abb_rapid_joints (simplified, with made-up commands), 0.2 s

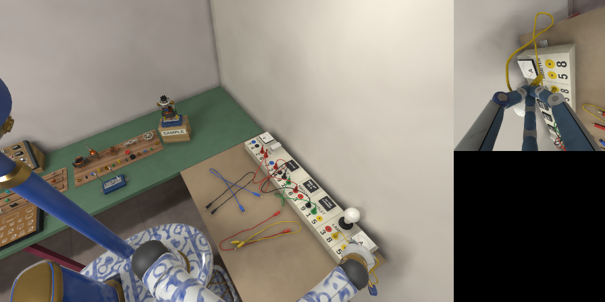R joints 69 76 72 77 -60 36 -137, 690 -267 160, 64 16 -75, -58 75 -33, 0, tips 0 -6 148, 4 4 148, -7 6 149. Torso joints 587. Base. Camera 233 -305 1052, 24 60 -76, 88 -47 -10
MoveAbsJ [68.7,76.0,71.7,77.1,-60.1,35.9,-137.3], v10, fine, tool0;
g_MoveTo 0.0;
Set_thumb [0.0,-5.7,148.0];
Set_index [4.0,4.3,148.3];
Set_middle [-6.9,5.9,148.6];
Set_torso [587.1];
Set_base [0.0,0.0,0.0];

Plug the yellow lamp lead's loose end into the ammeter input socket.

MoveAbsJ [68.1,77.3,70.2,76.9,-61.0,33.9,-136.9], v100, fine, tool0;
Set_thumb [0.0,4.4,143.0];
Set_index [-6.7,-3.8,141.4];
Set_middle [4.3,-2.3,141.6];
